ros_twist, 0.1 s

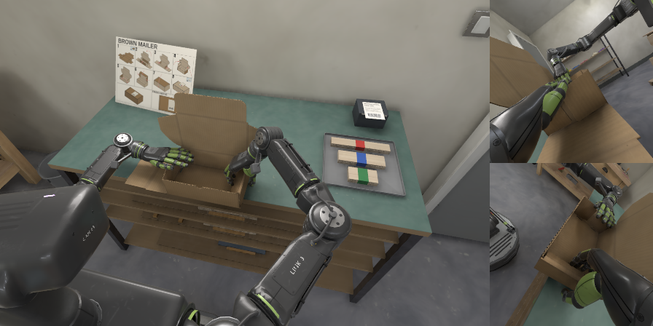R 544 -125 843, -2 -15 -99, 4 99 -15, 56, tips 15 23 124, 21 91 126, 4 98 126, -13 94 121, -28 93 108. L 547 135 814, -11 -63 -77, 0 77 -63, 26, tips 48 -106 74, 26 -141 101, 5 -153 101, -18 -145 97, -39 -121 86. Base. Camera -10 -272 1564, 66 17 -73, 23 -97 -2

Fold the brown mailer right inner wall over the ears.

right_twist: {linear: {x: -0.004, y: 0.010, z: -0.006}, angular: {x: 0.11, y: -0.06, z: 0.00}}
right_gripper: {position: 0.053}
right_thumb: {thumb_x: 0.000, thumb_y: 0.013, thumb_z: 0.000}
right_index: {index_x: 0.000, index_y: 0.000, index_z: 0.000}
right_middle: {middle_x: 0.000, middle_y: 0.000, middle_z: 0.000}
right_ring: {ring_x: 0.000, ring_y: 0.000, ring_z: 0.000}
right_little: {little_x: -0.003, little_y: -0.005, little_z: 0.011}
left_twist: {linear: {x: 0.000, y: 0.000, z: 0.000}, angular: {x: 0.00, y: 0.00, z: 0.00}}
left_gripper: {position: 0.027}
left_thumb: {thumb_x: -0.005, thumb_y: -0.010, thumb_z: 0.002}
left_index: {index_x: 0.000, index_y: 0.000, index_z: 0.000}
left_middle: {middle_x: 0.000, middle_y: 0.000, middle_z: 0.000}
left_ring: {ring_x: 0.000, ring_y: 0.000, ring_z: 0.000}
left_little: {little_x: 0.000, little_y: 0.000, little_z: 0.000}
cmd_vel: {linear: {x: 0.000, y: 0.000}, angular: {z: 0.00}}
